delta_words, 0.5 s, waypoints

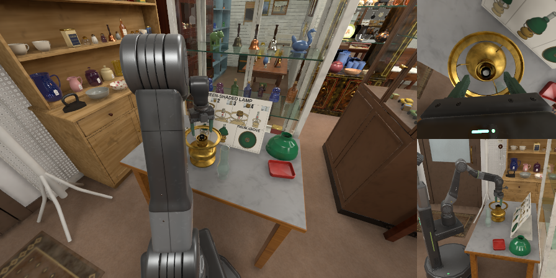R -32 454 631, 1 100 0, 95 -1 32, 78. Camera 643, 0 62 78, 100 0 0

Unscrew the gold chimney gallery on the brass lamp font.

R left 2 down 59 tipleft 1
